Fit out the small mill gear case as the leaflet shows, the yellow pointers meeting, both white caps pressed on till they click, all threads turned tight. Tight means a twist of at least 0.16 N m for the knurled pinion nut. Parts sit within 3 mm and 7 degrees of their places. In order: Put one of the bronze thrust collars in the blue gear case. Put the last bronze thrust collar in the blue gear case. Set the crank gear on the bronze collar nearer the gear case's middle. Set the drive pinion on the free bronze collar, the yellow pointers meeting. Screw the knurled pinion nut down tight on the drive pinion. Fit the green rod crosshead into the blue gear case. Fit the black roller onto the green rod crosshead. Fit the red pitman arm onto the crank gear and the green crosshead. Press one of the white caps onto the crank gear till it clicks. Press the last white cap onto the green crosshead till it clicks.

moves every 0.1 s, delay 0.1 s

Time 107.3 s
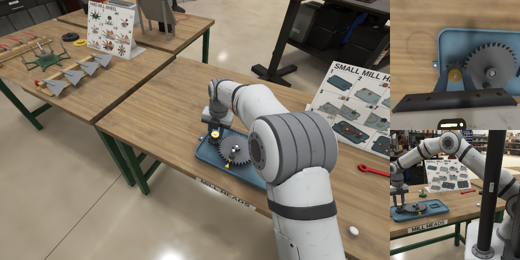C549 R524653372500600500589500454032e534557288 E565549

R500500500500556500500
R500500500501556500500
R499500500501556500500
R499499501500556500500
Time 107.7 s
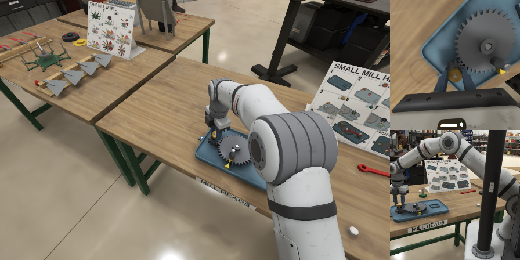C549 R524653372501600500531500405032e534557288 E565549

R499499501500556500500
R499499501501556500500
R499499501501556500500
R499499501501556500500
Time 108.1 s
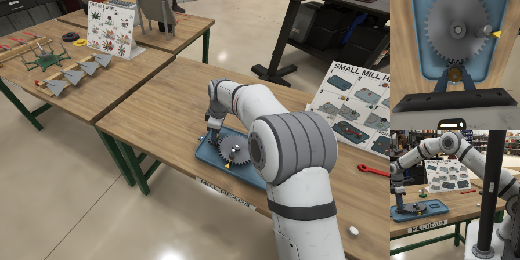C549 R524654372501600500454500411032e534557288 E565549

R499499502501556500500
R500499502501556500500
R500499502501556500500
R500499502501556500500
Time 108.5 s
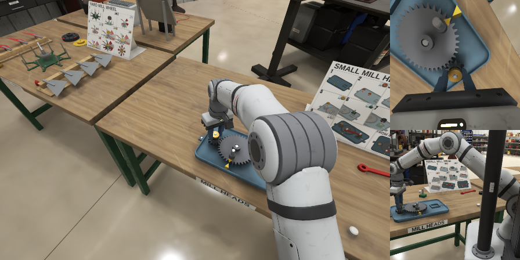C549 R524654372501600499404500471032e534557288 E565549

R500499502501556500500
R500499502501556500500
R501499502501556500500
R501499502501556500500
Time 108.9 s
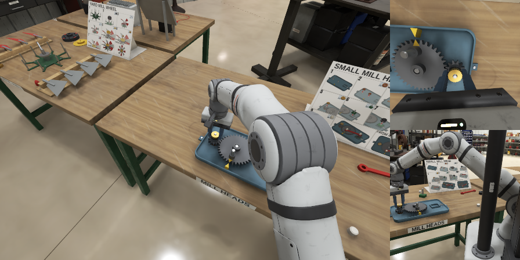C549 R524654371500600499412500548032e534557288 E565549

R501499502501557500500
R501499502500557500500
R501499501500556500500
R502499501500556499500
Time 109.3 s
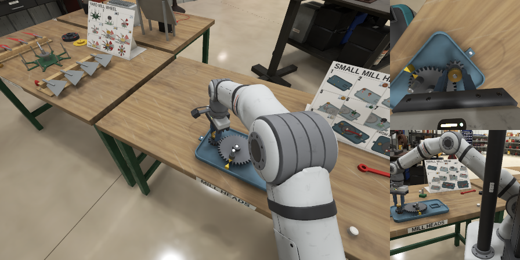C549 R523654372500600499473501596032e534557288 E565549

R502499501500556499500
R502499501500556500500
R502499501501556500500
R501499500500556500500
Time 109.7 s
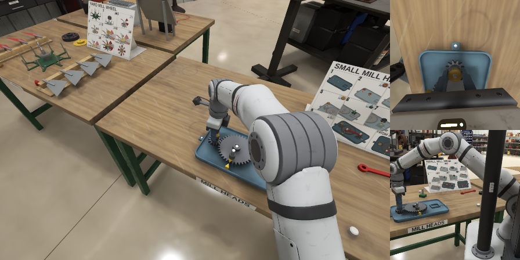C549 R524654372500600500550501587032e534557288 E565549

R501498500500553500500
R501498500500534499500
R501498500500514500500
hold
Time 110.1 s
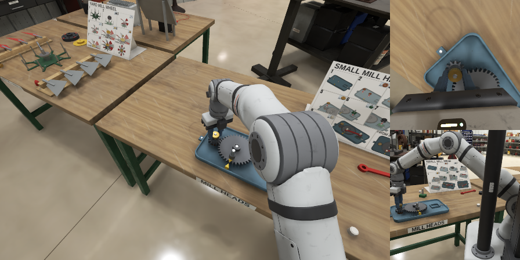C549 R524654372500600500593500536032e534557287 E565549

hold
R501498500500499500510
hold
hold
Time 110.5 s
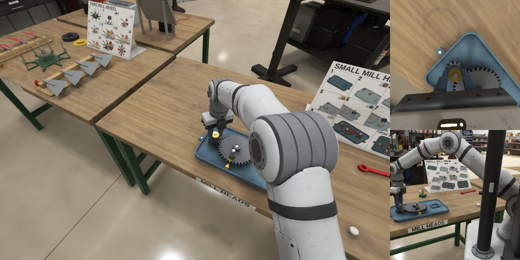C549 R524654372500600500594500534032e534557287 E565549

hold
R499501500500496500500
R499501500500477500500
R500500499500457499500
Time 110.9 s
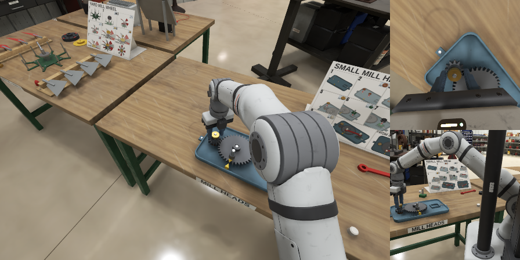C549 R524653372500600500593500536042e534557287 E565549

R500500499500445499500
R500500500500442500500
R500500500500442500500
R501500500500442500500
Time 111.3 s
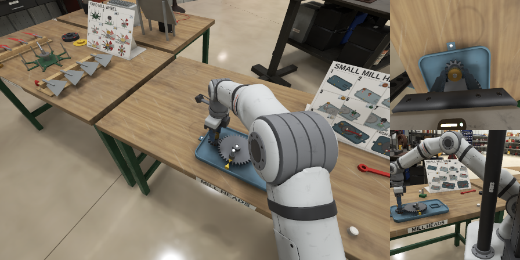C549 R524653372500600500549500587042e534557288 E565549

R500499500500442500500
R500499500500442500500
R500500500500443500500
R500500499500443500500
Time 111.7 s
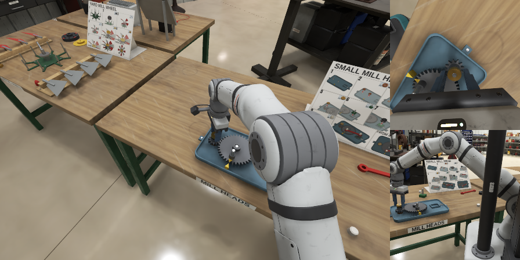C549 R524653372500600500469500595042e534557287 E565549

R500500500500442500500
R500500500500442500500
R500500500500442499500
R500500500500442499500
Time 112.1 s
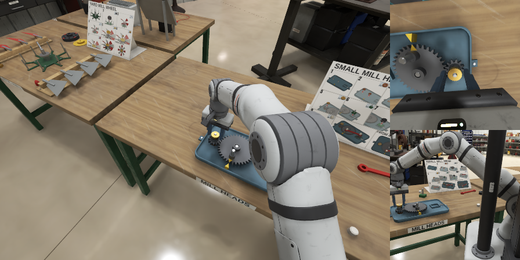C549 R524653372500600500409500542042e534557287 E565549

R500500500500442500500
R500500500500442500500
R500500500500442500500
R500499500500442499500
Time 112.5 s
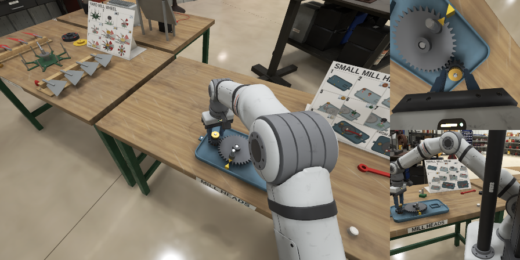C549 R524654372500600500407500462042e534557287 E565549

R500499500500442499500
R500499500500442500500
R500500500500443500500
R500500500500443500500
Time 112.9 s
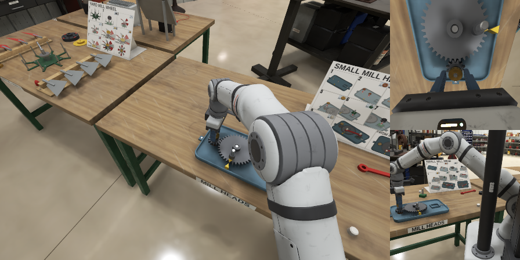C549 R524653372500600500465500406042e534557287 E565549

R500500500500442500500
R500500500500442500500
R500500500500442500500
R500500500500442500500
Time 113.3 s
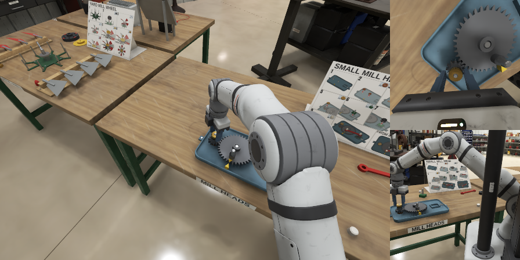C549 R524653372500600500544500410042e534557288 E565549

R500500500500442500500
R500500499500446500500
R500499499500465500500
R500499500
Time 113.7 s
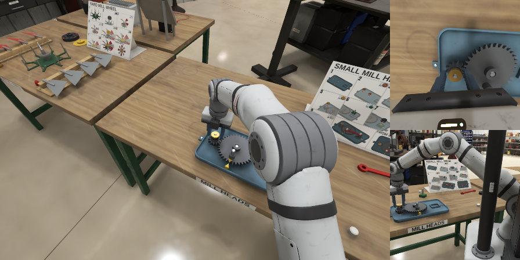C549 R524654372500600500595500470042e534557288 E565549

R500500500500498500500
R500500500500500500485
R500500500
hold
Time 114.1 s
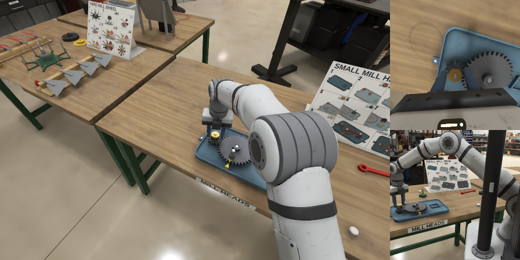C549 R524653372500600500598500482042e534557287 E565549

hold
hold
hold
R500500500500504500493
R500500500500523500504
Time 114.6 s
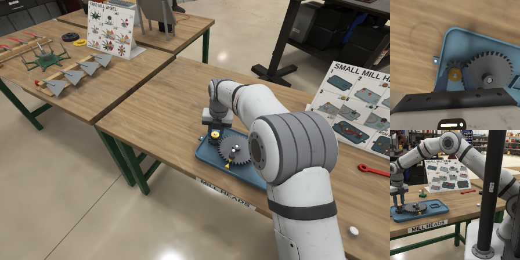C549 R524653372500600500598500482032e534557288 E565549

R500500500500544500500
R500500500500555500500
R500500500500557500500
R500500500500558500500
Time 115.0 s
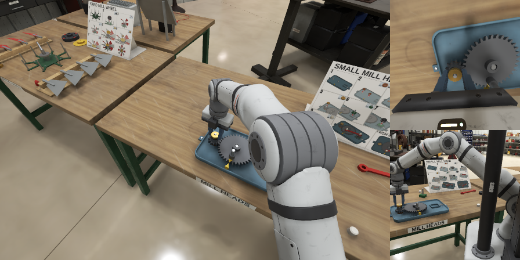C549 R524653372500600500577500436032e534557288 E565549

R500500500500558500500
R500500500500558500500
R500500501500558500500
R500500501500558500500
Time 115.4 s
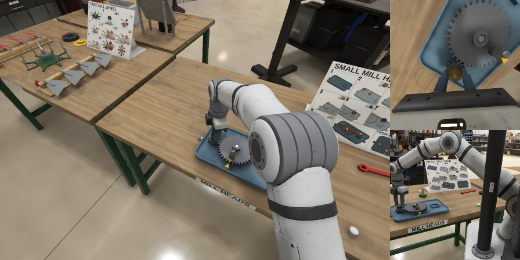C549 R524653372500600500506500400032e534557287 E565549

R499500501500558500500
R500499501500558500500
R500499501500558500500
R500499502500558500500
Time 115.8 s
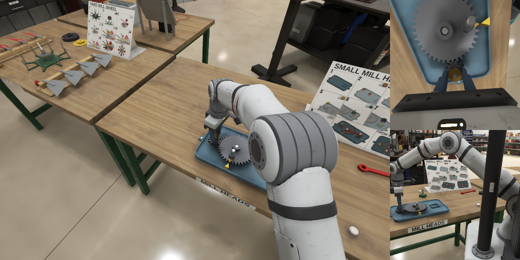C549 R524653372500600500431500428032e534557288 E565549

R500499502500558500500
R500499502501558500500
R500499502501558500500
R500499502501558500500
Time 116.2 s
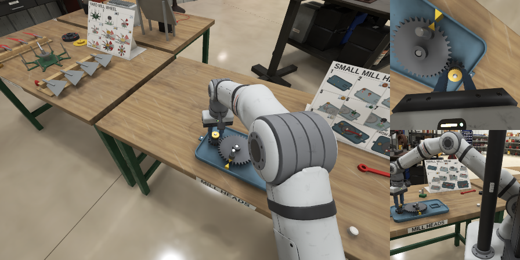C549 R524654372500600499400500502032e534557288 E565549

R501499502501558500500
R501499502500558500500
R501499502500558500500
R501499502501558500500
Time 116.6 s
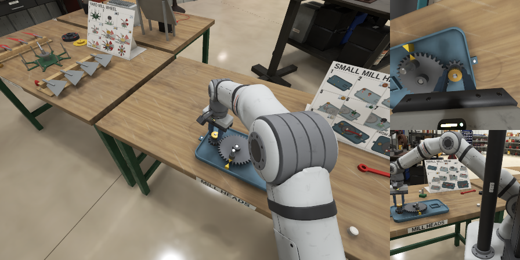C549 R524654372500600499433500574032e534557288 E565549

R501499501501558499500
R501499501500558499500
R501499501500558500500
R501499501500558500500
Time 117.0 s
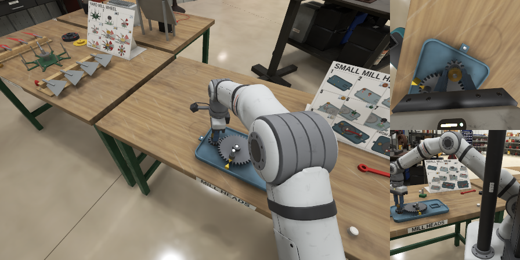C549 R524654372500600500509500600032e534557288 E565549

R501499501500558500500
R501499501500558500500
R501499500500554500500
R501499500500535500500
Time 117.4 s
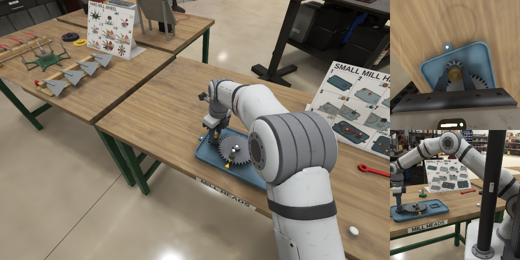C549 R524654372500600500579500561032e534557288 E565549

R501499500500514500500
hold
hold
R501499500500500500510
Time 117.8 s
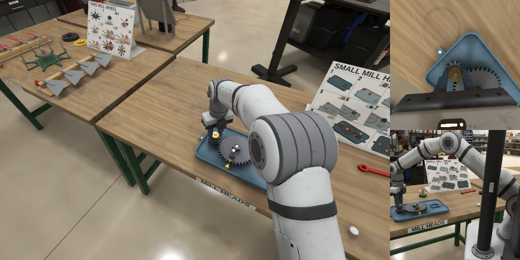C549 R524654372500600500594500534032e534557287 E565549

hold
hold
hold
R499499500500496500500
R499500500500477500500
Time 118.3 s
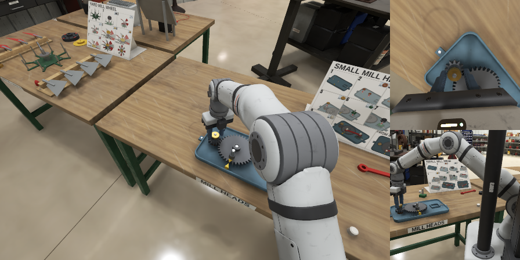C549 R524653372500600500594500534042e534557288 E565549

R500500500500456500500
R500500500500445500500
R500500500500443500500
R500500499500442500500
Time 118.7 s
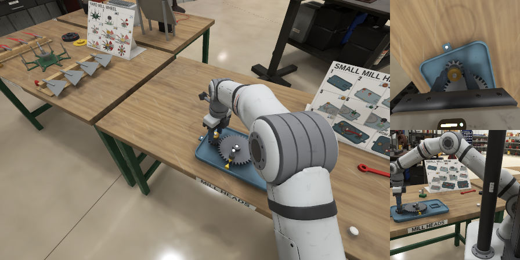C549 R524653372500600500566500575042e534557288 E565549

R500500499500442500500
R500499500500442500500
R500499500500442500500
R500500500500442500500
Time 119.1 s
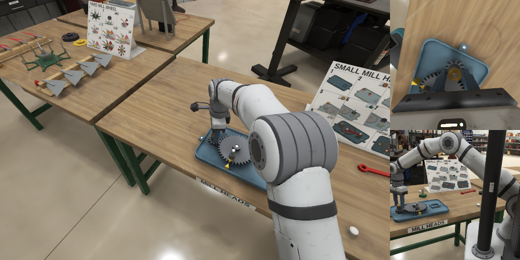C549 R524653372500600500489500599042e534557288 E565549

R500500500500442500500
R500500500500442500500
R500500500500442500500
R500500500500442500500
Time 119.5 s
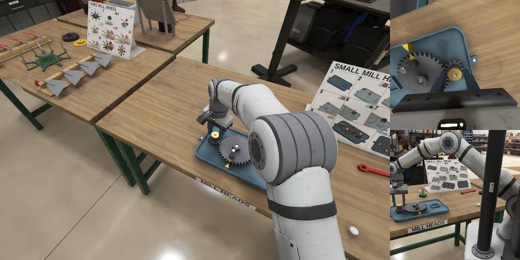C549 R524653372500600500420500560042e534557288 E565549

R500500500500442500500
R500500500500443500500
R500500500500443500500
R500499500500442500500
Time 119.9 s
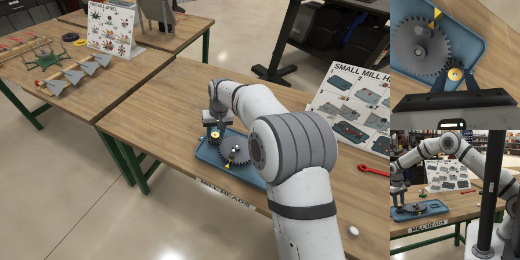C549 R524653372500600500402500482042e534557288 E565549

R500499500500442500500
R500500500500442500500
R500500499500442500500
R500500500501442500500
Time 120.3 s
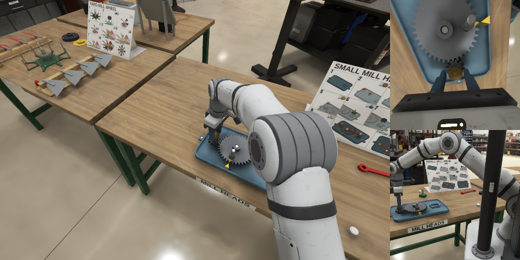C549 R524653372500600500446500416042e534558288 E565549

R500499500501442500500
R501500500500442499500
R500500500500442499500
R500500500500442500500
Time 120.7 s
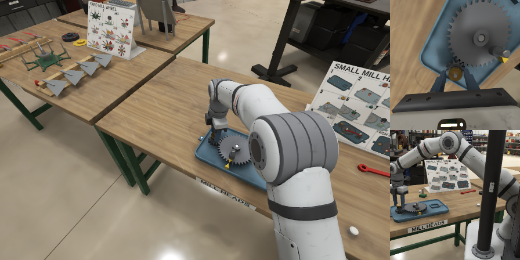C549 R524653372500600500526500403042e534557287 E565549

R500499500500443500500
R501500500500443500500
R500500500500446500500
R500500500500465500500
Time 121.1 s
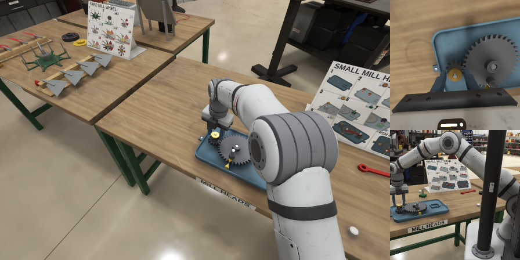C549 R524653372500600500588500453042e534557287 E565549

R500500500500486500500
hold
R500500499500500500484
hold
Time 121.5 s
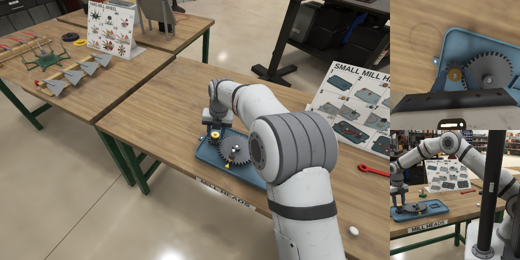C549 R524653372500600500598500482042e534557287 E565549

hold
hold
hold
hold
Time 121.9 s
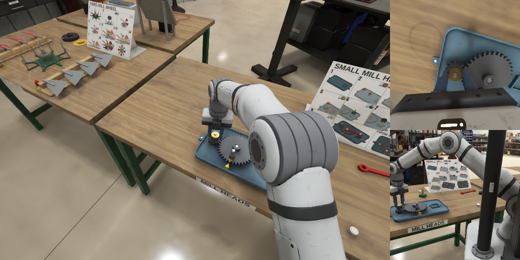C549 R524653372500600500598500482032e534557287 E565549

R500500500500503500491
R500500500500521500500
R500500500500542500500
R500499500500553500500
R500499500500555500500
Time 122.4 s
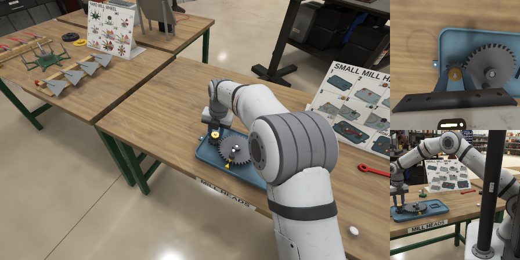C549 R524653372500600500589500455032e534557287 E565549

R500499500500555500500
R500499501500555500500
R500499501500555500500
R500499501501555500500
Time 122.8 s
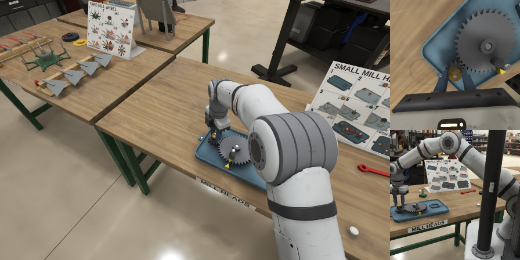C549 R524653372501600500532500405032e534557288 E565549

R500499501501555500500
R500499501500554500500
R500499501500554500500
R500499501501555500500
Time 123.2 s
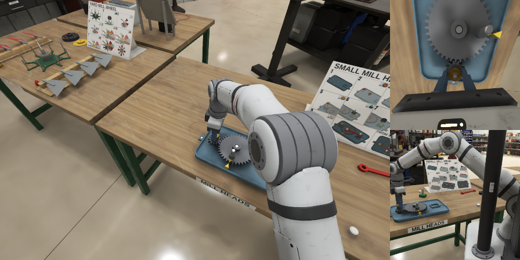C549 R524654372501600499456500410032e534557288 E565549

R500499501501555500500
R500499501500555500500
R500499501500555500500
R500499501501556500500
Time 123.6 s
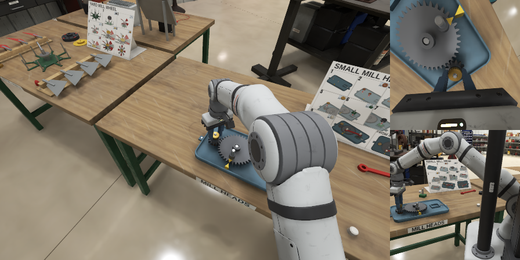C549 R524654372500600499406500466032e534557288 E565549

R500499501501556500500
R500499500500553500490
R500499500500534500490
R500500500500514500490
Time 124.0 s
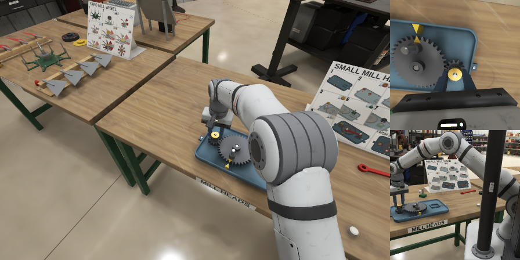C549 R524653372500600500409500541033e534557288 E565549

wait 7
R499500500
hold
hold
R499500500500501500512
hold
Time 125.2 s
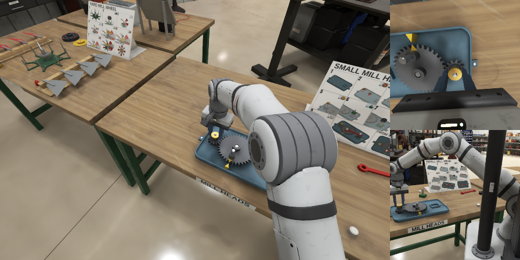C549 R524653372500600500414500551033e534557288 E565549

hold
hold
R502494500
R504484500500502501500
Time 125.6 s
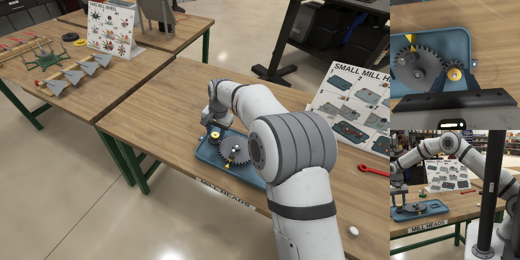C549 R524653372500600500415500552045e534557288 E565549

R510475499499505502500
R518472498498508504500
R524476497496511505500
R529483494495514507500
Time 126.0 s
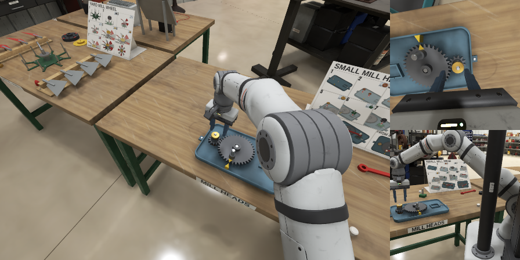C549 R528645372497600499418499557045e537554286 E565549

R528489492495516508500
R526493490495517508500
R521497489495517508500
R518500490495517508500
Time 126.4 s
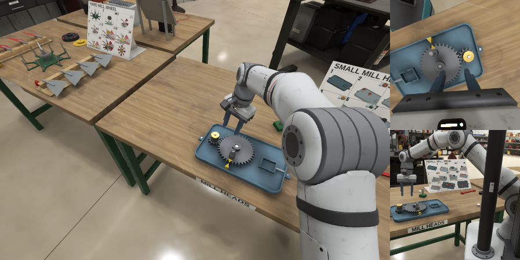C549 R539640368486599494433495574045e546551284 E565549

R515502491496517508500
R512503492497517508500
R510504493497517507500
R509505495497517507500
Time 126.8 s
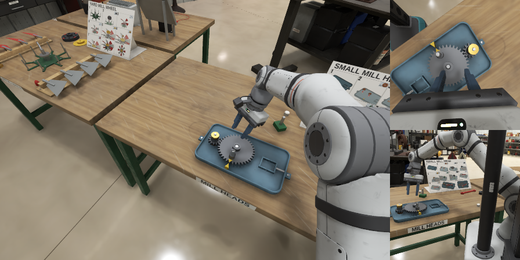C549 R545640364473596494454493588045e552550282 E565549

R507506497497518507500
R506505498498518508500
R505505500499518507500
R506505501499518507500
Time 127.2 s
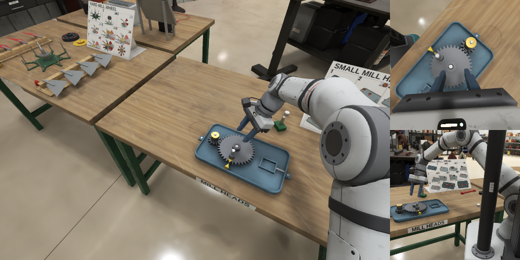C549 R548643363462592499478493597045e557549281 E565549

R506505503499518507500
R506505504500518506500
R506505506500518506500
R507504507500518506500
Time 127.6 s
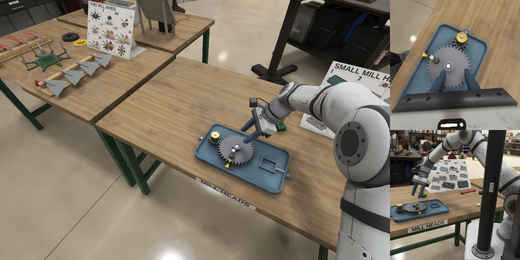C549 R550645364454588509505493600045e560548279 E565549

R508504508500518506500
R509504509501518505500
R510504509501518505500
R511503510501518505500
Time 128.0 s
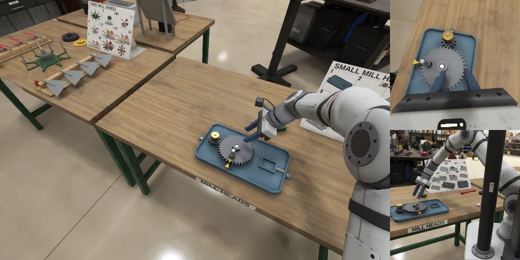C549 R554647367451584522531494595045e563547278 E565549

R512503511502519505500
R514502511502519505500
R516502511502519505500
R517502512503518504500
